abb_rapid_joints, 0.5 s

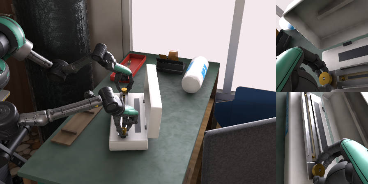R joints 84 26 -68 58 94 -67 -41, 652 -93 87, 0 -1 -100, 40 92 -1, 19, tips 14 28 125, 25 63 126, 6 62 125, -10 40 64, -21 39 57. L joints 47 19 -23 98 3 -103 47, 600 215 87, 0 -1 -100, -86 -50 1, 20, tips 15 -28 124, 24 -64 126, 6 -62 125, -10 -40 64, -21 -39 58. Torso joints 220. Base. Camera 854 -1092 847, -12 85 -50, 99 14 -1
T_ROB_R: MoveAbsJ [84.4,25.9,-67.9,57.8,94.0,-67.5,-41.4], vmax, fine, tool0;
T_ROB_R: g_MoveTo 19.3;
T_ROB_R: Set_thumb [14.2,28.5,124.5];
T_ROB_R: Set_index [24.6,63.3,125.8];
T_ROB_R: Set_middle [6.0,62.2,125.2];
T_ROB_R: Set_ring [-9.7,40.0,64.2];
T_ROB_R: Set_little [-21.2,39.2,57.4];
T_ROB_L: MoveAbsJ [47.3,18.6,-22.9,98.1,3.4,-102.6,46.9], vmax, fine, tool0;
T_ROB_L: g_MoveTo 20.3;
T_ROB_L: Set_thumb [15.3,-27.6,123.9];
T_ROB_L: Set_index [23.8,-63.6,125.8];
T_ROB_L: Set_middle [6.0,-62.1,125.0];
T_ROB_L: Set_ring [-9.7,-40.2,64.4];
T_ROB_L: Set_little [-21.0,-39.4,58.2];
Set_torso [220.2];
Set_base [0.0,0.0,0.0];

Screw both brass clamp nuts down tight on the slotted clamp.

T_ROB_R: MoveAbsJ [85.9,31.8,-77.1,81.8,54.7,-66.1,42.4], vmax, fine, tool0;
T_ROB_R: g_MoveTo 3.9;
T_ROB_R: Set_thumb [17.4,47.2,119.2];
T_ROB_R: Set_index [21.9,52.6,123.0];
T_ROB_R: Set_middle [6.1,54.4,122.1];
T_ROB_R: Set_ring [-9.7,40.0,58.4];
T_ROB_R: Set_little [-20.7,40.1,52.8];
T_ROB_L: MoveAbsJ [46.4,28.4,-15.6,94.4,43.5,-86.5,-5.6], vmax, fine, tool0;
T_ROB_L: g_MoveTo 4.6;
T_ROB_L: Set_thumb [16.1,-42.2,120.1];
T_ROB_L: Set_index [22.0,-54.0,122.9];
T_ROB_L: Set_middle [5.6,-55.7,122.6];
T_ROB_L: Set_ring [-9.6,-40.1,58.5];
T_ROB_L: Set_little [-20.6,-39.4,53.6];
